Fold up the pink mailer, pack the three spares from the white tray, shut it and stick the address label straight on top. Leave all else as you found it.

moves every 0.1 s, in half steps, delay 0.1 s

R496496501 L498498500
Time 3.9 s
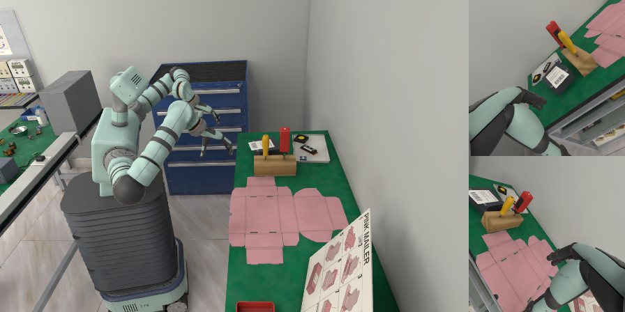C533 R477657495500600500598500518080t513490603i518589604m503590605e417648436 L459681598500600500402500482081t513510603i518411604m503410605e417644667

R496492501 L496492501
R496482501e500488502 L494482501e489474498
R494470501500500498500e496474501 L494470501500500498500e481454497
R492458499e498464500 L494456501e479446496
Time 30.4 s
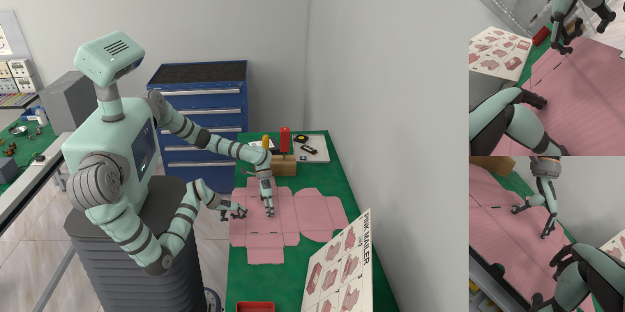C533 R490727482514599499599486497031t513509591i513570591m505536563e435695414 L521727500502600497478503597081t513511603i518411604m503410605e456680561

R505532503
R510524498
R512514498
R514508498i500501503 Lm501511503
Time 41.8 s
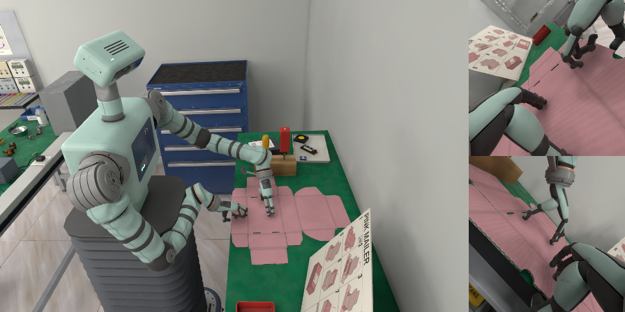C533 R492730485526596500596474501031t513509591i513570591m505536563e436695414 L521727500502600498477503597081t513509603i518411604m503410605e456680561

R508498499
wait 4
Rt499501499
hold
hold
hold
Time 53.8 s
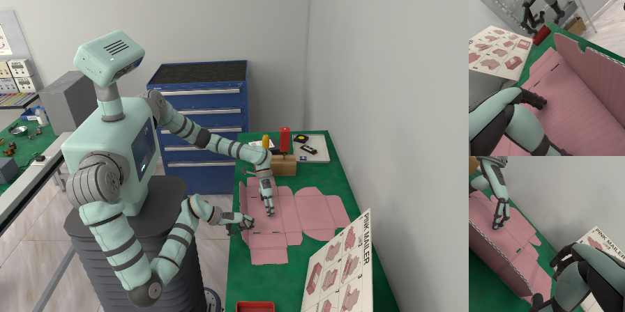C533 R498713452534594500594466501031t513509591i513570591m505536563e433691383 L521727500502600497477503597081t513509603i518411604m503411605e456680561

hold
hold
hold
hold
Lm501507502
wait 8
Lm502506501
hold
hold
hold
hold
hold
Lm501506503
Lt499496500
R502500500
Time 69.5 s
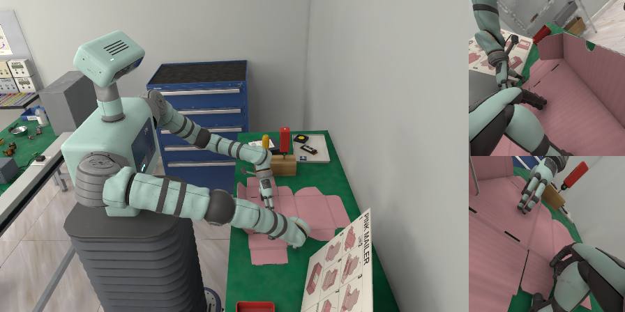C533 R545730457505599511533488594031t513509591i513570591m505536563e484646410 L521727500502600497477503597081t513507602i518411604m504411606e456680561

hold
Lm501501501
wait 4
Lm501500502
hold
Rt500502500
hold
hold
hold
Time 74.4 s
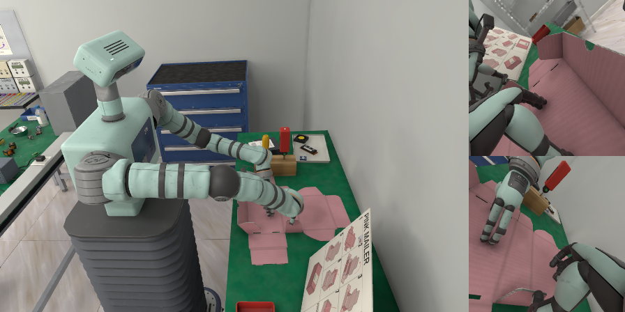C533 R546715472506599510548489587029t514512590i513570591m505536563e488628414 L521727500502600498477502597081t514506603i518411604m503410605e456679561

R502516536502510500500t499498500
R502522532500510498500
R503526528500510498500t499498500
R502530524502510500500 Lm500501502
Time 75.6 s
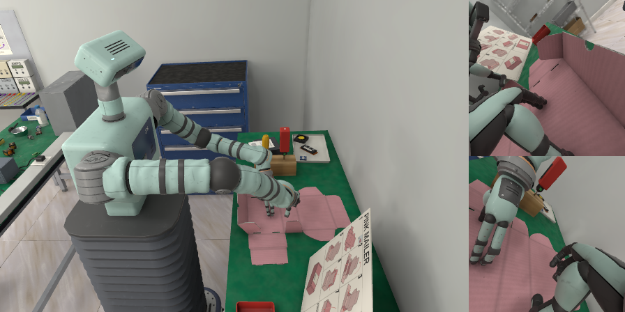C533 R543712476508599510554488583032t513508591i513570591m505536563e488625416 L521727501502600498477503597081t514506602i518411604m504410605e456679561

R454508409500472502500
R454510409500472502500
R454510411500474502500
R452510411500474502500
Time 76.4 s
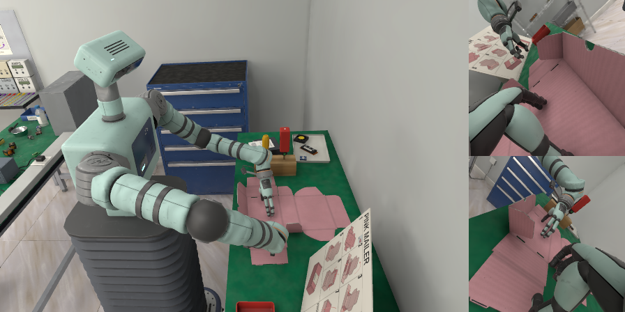C533 R522718439504599512520487597031t513509591i513570591m505536563e482625378 L521727500502600498477502597081t514507602i518411604m503410605e456680561

R493548485500496502500
R497516496
hold
hold
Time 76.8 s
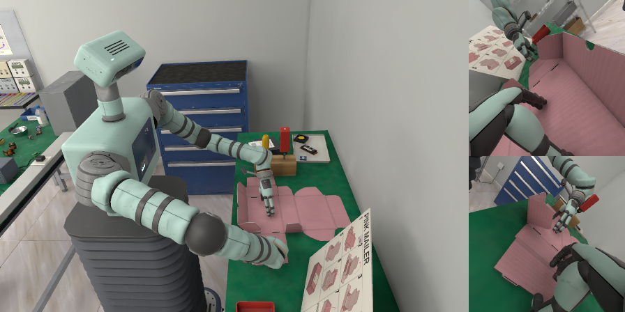C533 R521727436502599512517487598031t513509591i513570591m505536563e480634376 L521727500502600498477502597081t514507602i518411604m504410605e456679561

hold
hold
hold
hold
hold
hold
Lm500502502
Lt501498501
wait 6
Lm500501502
Lt500498500
hold
Lm500501501
hold
Lm500501501
hold
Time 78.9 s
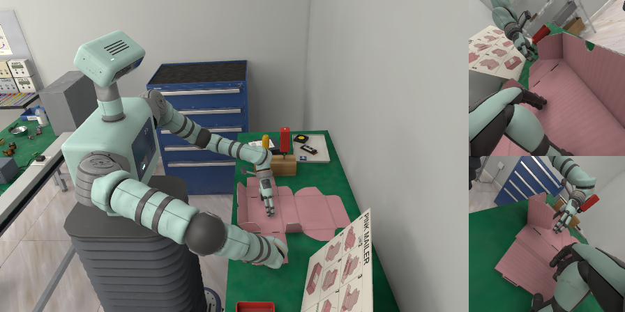C533 R521727436502599512517487598031t513509591i513570591m505536563e480634376 L521727500502600498477502597081t514507603i518411604m503410605e456680561

hold
hold
hold
hold
Lt501499500
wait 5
R500502502
R500512502
R500522502
R501516504 Lm501501502
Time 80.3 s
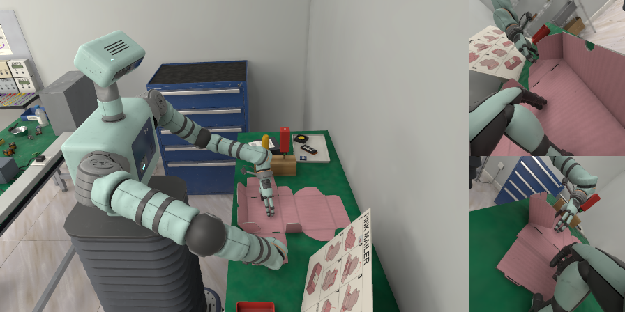C533 R521729436502599512517487598031t513509591i513570591m505536563e480636377 L521727500502600498477502597081t514507602i518411604m503410605e456680561

R499506508
R500502510
R500502512
R500502512t500499500
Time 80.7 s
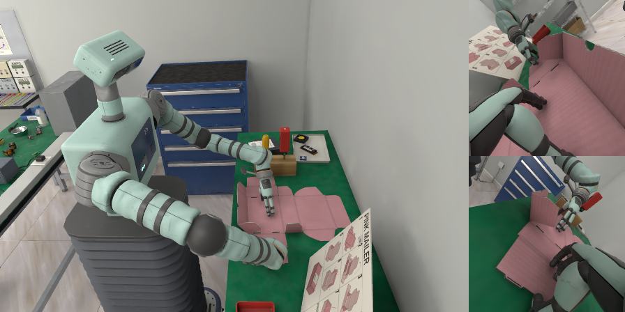C533 R521730438502599512517488598031t512509591i513570591m505536563e480637378 L521727500502600498477503597081t514507602i518411604m503410605e456680561

R500500512
R500498510t501501500
R499496508
R499492506t501503500
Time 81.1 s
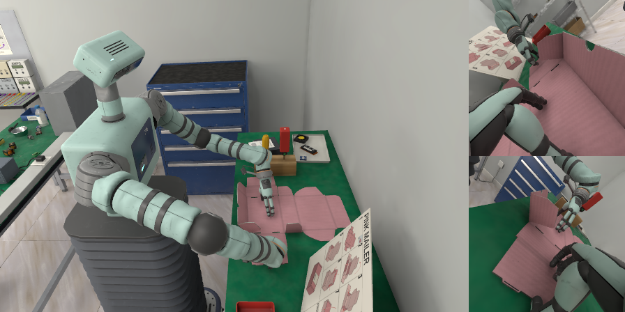C533 R521730439502599512517488598034t512506592i513570591m505536563e481636379 L521727500502600497477503597081t514507602i518411604m504411605e456680561

R499488506t501504499
R499484508500500500500
R500482510t502505498
R500480512
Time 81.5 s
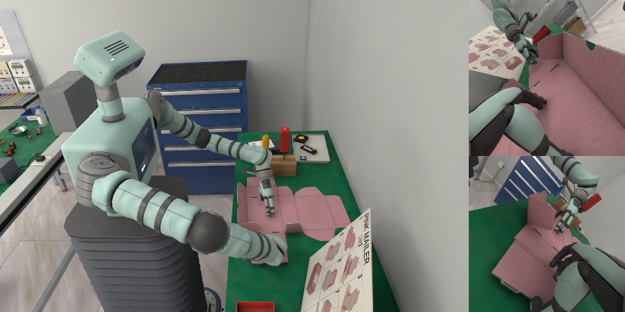C533 R521728439503599512517488598034t512506592i513570591m505536563e481635379 L521727500502600497477503597081t514507602i518411604m504411605e456680561

R498478514t502506498 Lm500500501
R499476518
R498474523
R499472529t501506497
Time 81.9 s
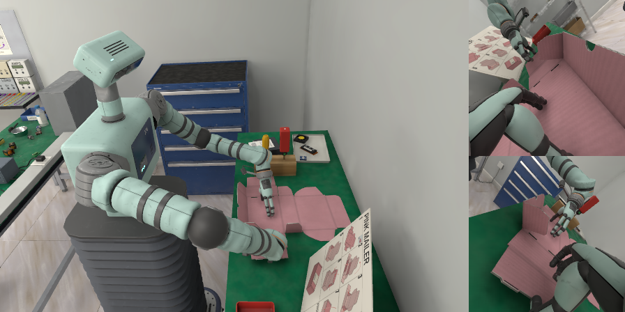C533 R521723440503599512517488598033t513507592i513570591m505536563e481631378 L521727500502600498477503597081t513508602i518411604m503411605e456680561

R499476529t501507497 Lm501499501
R498488511
R500504486
R501520473 Lm501499501
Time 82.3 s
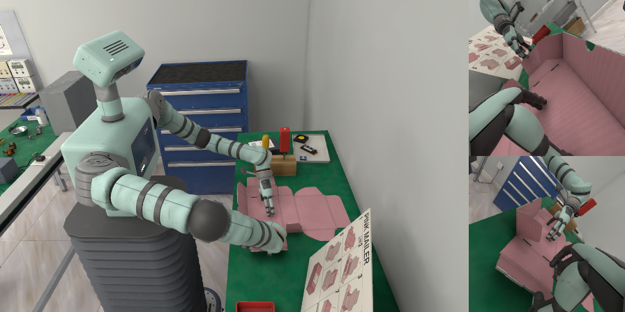C533 R521720441502599512516488598027t513513590i513570591m505536563e482627378 L521727500502600498477502597081t514507602i518411604m503410605e456680561

R501528471t500499500
R501532480t499496501
R498534490t499495501 Lm500500502
R499528504
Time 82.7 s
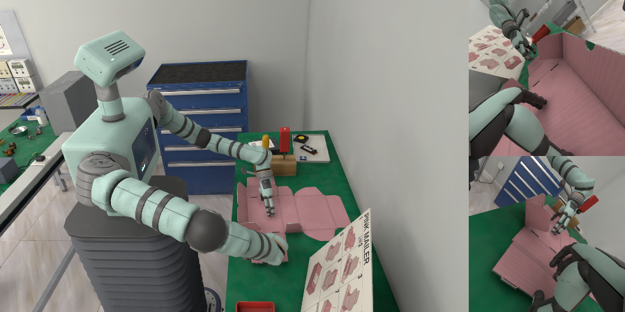C533 R521726437502599512517488598029t513512590i513570591m505536563e480632377 L521727500502600498477502597081t514507602i518411604m504410605e456679561

R500518514
R501506520
R500498524
R498488523t500501500
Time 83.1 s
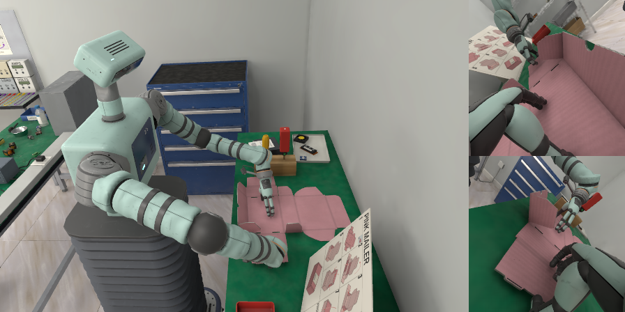C533 R521729439502599512517488598034t512507591i513570591m505536563e480636379 L521727500502600498477503597081t514507602i518411604m503410605e456680561

R497480521t500504500
R499476520t501505499
R500476522t501507499
R500476524504500501500t502508498 Lm501497501
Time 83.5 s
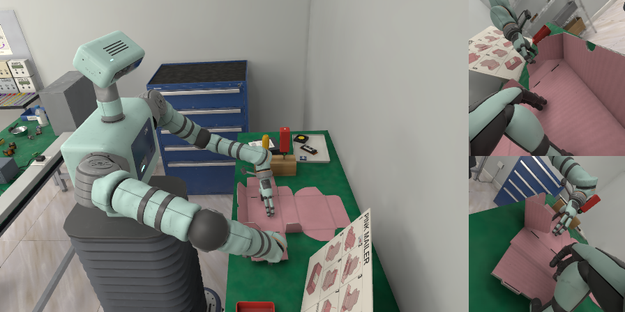C533 R521725440503599512517488598036t512504592i513570591m505536563e481633379 L521727500502600497477503597081t514507602i518411604m503412605e456680561

R499478529508500501500
R498478535512500498500t501509498
R497480541516500497500 Lm501496501
R498480545518498499500t501509498
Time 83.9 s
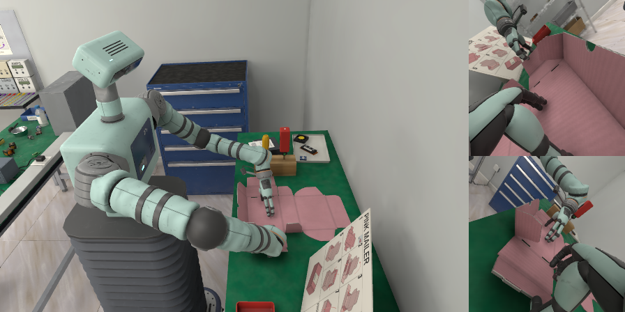C533 R521719444504598517517482597034t512507591i513570591m505536563e481630378 L521727500502600497477503597081t513507602i518411604m503412605e456680561

R498480549518498499500 Lm502496501
R499476553514500500500
R501462551 Lm502497500
R499462555t500499500
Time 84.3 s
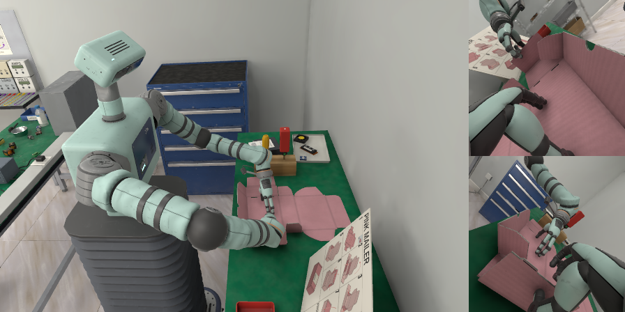C533 R521713454505596527516473595026t514514590i513570591m505536563e481632378 L521727500502600498477503597081t514506602i518411604m504410606e456680561

R496466560
R497474567t499497501
R500482571t500497501
R500490569t500497501
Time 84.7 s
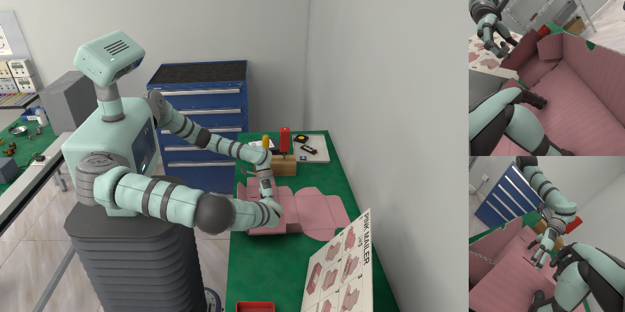C533 R520707468505596527516472595028t513512590i513570591m505536563e484627385 L521727500502600498477502597081t514506602i518411604m504410605e456679561

R497500565
R497506563t499498500
R499504555500502500500t500498501i500502502
R501470520492506501500t501491508i500507509 Lm500498501
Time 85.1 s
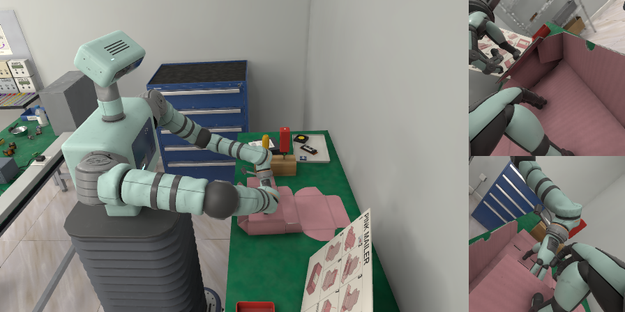C533 R520707484504596527516473595032t512509591i513570592m505536563e488628399 L521727500501600498477502597081t514506602i518411604m504410605e456679561

R503430483486512502500t500485512i500512513
R504410467482514503500t498482509i501515509
R506414464482512503500i501511503
R504446477490508504500t501494501
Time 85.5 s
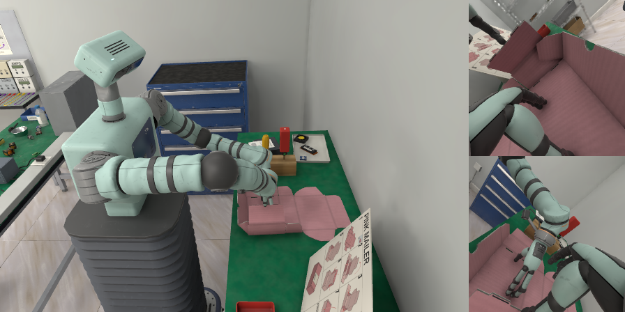C533 R521693479505599517524483595056t512492602i513586604m505536563e488610401 L521727500502600498477502597081t514506602i518411604m504410605e456679561

hold
R501496496498500500500
Rt500501500
Lm500499501
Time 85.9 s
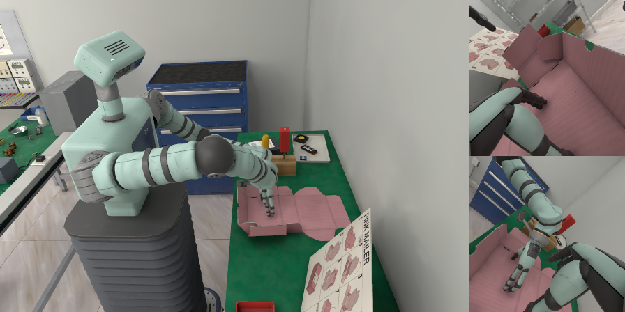C533 R521689477504599513527486595061t513489603i513589604m505536563e486601402 L521727500501600498477502597081t514506602i518411604m504410605e456679561

R500498500
Lt499500500
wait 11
Lm500500501
hold
hold
hold
hold
Lm501500502
hold
hold
hold
hold
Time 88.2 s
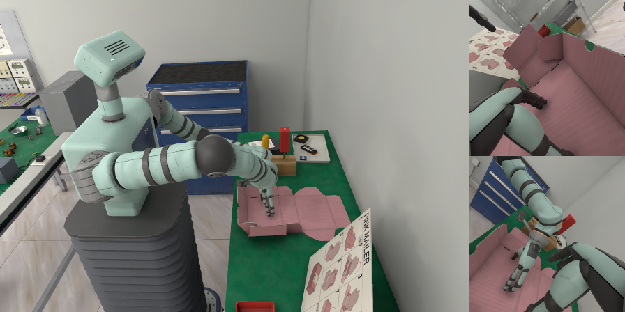C533 R521689477504599513527486595061t513489603i513589604m505536563e486601402 L521727500502600498477503597081t514506602i518411604m503410605e456680561

hold
hold
hold
Lm500500501
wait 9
Rm500500503
Ri502500500m499504518
Ri504500500m498524536
Ri504500500m499544537
Rm499544523
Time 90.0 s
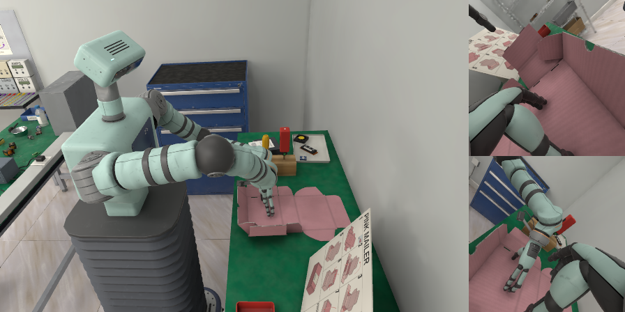C533 R521689477504599513527486595066t513489603i516589604m504547591e486601402 L521727500502600498477503597081t514506602i518411604m503410605e456680561

Rm500532507 Lm501500501
Rm500516500
hold
hold
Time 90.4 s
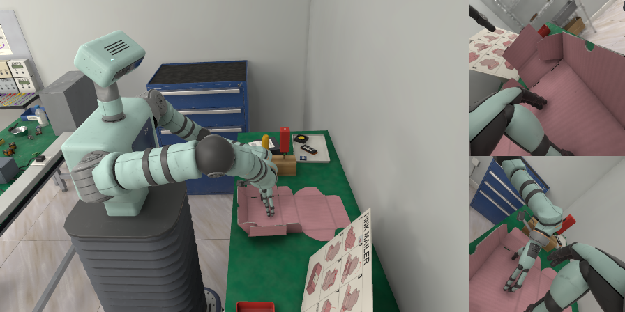C533 R521689477504599513527486595080t513489603i517589604m503588605e486601402 L521727500502600498477502597081t514506602i518411604m504410605e456680561

hold
hold
hold
Lt499499500
hold
hold
hold
hold
Lm500501501
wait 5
Lt498499501
R506504501500502502500 L496514501505498503500
R534526506496516503500 L491480508502488502500m501501502
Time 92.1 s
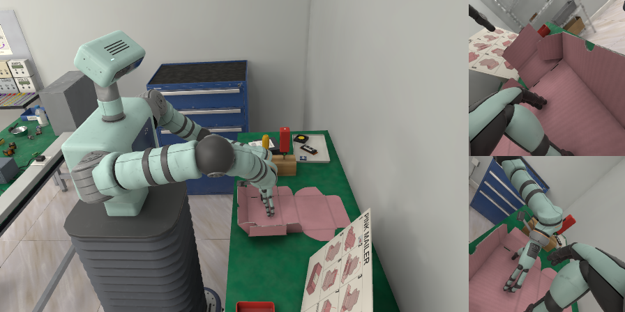C533 R521689477504599513527486595080t513489603i517589604m503589605e486601402 L521727500501600498477502597081t513506603i518411604m503410605e456679561

R563552511490530504500 L485442517498476500500e474496535
R571562514489536504500 L475420521493466497500t500503501m500501500
R571564514489536504500 L464424525489458494500t501504500m499500499
R569564512489536504500 L459432521488454492500
